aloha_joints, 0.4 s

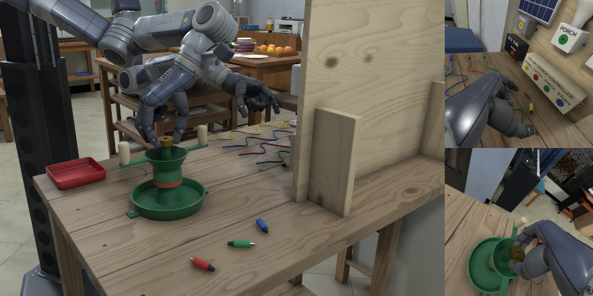R joints -22 64 50 48 -79 -112 109, 547 -269 961, 0 0 -100, -65 -76 0, 23, tips 16 27 124, 23 65 125, 6 65 124, -10 40 62, -21 39 57. L joints -30 18 14 87 -23 -45 86, 624 53 945, 57 -56 -60, -70 -71 0, 50, tips 15 -2 125, 15 -92 125, 6 -43 75, -9 -40 66, -21 -39 60. Torso joints 642. Base. Camera 946 -855 1209, -40 84 -36, 90 43 0
[-0.524, 0.307, 0.243, 1.510, -0.400, -0.777, 1.502, 0.53, 0.015, -0.002, 0.125, 0.015, -0.092, 0.125, 0.006, -0.043, 0.075, -0.009, -0.040, 0.066, -0.021, -0.039, 0.060, -0.389, 1.113, 0.871, 0.829, -1.375, -1.957, 1.896, 0.24, 0.016, 0.027, 0.124, 0.023, 0.065, 0.125, 0.006, 0.065, 0.124, -0.010, 0.040, 0.062, -0.021, 0.039, 0.057, 0.642, 0.000, 0.000, 0.000]

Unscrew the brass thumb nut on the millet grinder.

[-0.524, 0.309, 0.243, 1.508, -0.401, -0.778, 1.502, 0.52, 0.015, -0.002, 0.124, 0.015, -0.092, 0.125, 0.006, -0.043, 0.074, -0.010, -0.040, 0.066, -0.021, -0.038, 0.059, -0.610, 0.877, 0.861, 1.304, -1.269, -1.628, 1.119, 0.06, 0.017, 0.053, 0.115, 0.022, 0.053, 0.121, 0.006, 0.054, 0.121, -0.010, 0.040, 0.058, -0.021, 0.041, 0.053, 0.641, 0.000, 0.000, 0.000]
